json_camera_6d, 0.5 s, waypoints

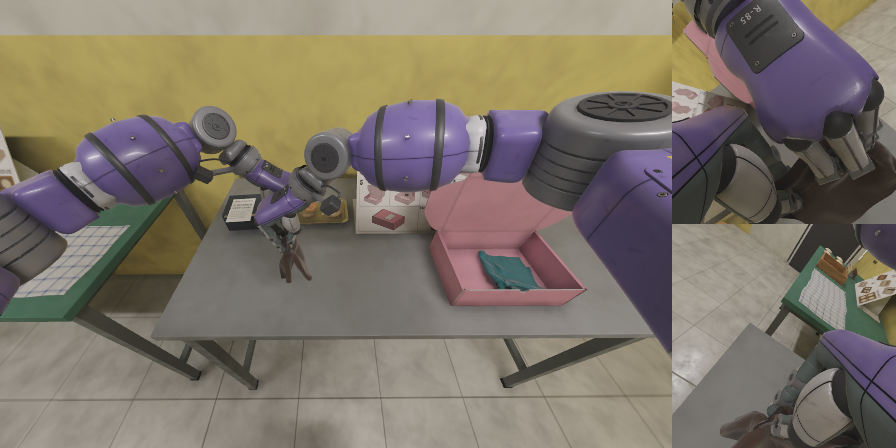R -109 43 468, 0 72 70, -100 0 0, 0, tips 13 37 124, 22 49 125, 4 50 127, -13 48 122. L -112 -13 523, 1 71 70, -100 1 0, 0, tips 16 -36 124, 21 -50 126, 4 -46 125, -12 -47 122. Base. Head 0 45. Camera 580, 0 -71 -71
{"right": {"position": [-0.109, 0.043, 0.468], "rotation": [0.001, 0.697, -0.717, -1.000, 0.001, -0.001], "gripper": 0.000, "thumb": [0.013, 0.037, 0.124], "index": [0.022, 0.049, 0.125], "middle": [0.004, 0.050, 0.127], "ring": [-0.013, 0.048, 0.122]}, "left": {"position": [-0.112, -0.013, 0.523], "rotation": [0.008, 0.702, -0.713, -1.000, 0.011, -0.001], "gripper": 0.000, "thumb": [0.016, -0.036, 0.124], "index": [0.021, -0.050, 0.126], "middle": [0.004, -0.046, 0.125], "ring": [-0.012, -0.047, 0.122]}, "base": [0.000, 0.000, 0.000], "head": [-0.002, 0.785]}

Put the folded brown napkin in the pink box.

{"right": {"position": [-0.109, 0.043, 0.468], "rotation": [0.001, 0.697, -0.717, -1.000, 0.000, -0.001], "gripper": 0.000, "thumb": [0.021, 0.077, 0.102], "index": [0.018, 0.025, 0.112], "middle": [0.005, 0.035, 0.118], "ring": [-0.012, 0.048, 0.122]}, "left": {"position": [-0.112, -0.014, 0.523], "rotation": [0.008, 0.702, -0.712, -1.000, 0.011, -0.001], "gripper": 0.000, "thumb": [0.021, -0.075, 0.103], "index": [0.018, -0.024, 0.111], "middle": [0.005, -0.035, 0.119], "ring": [-0.012, -0.047, 0.122]}, "base": [0.000, -0.088, 0.000], "head": [-0.003, 0.785]}
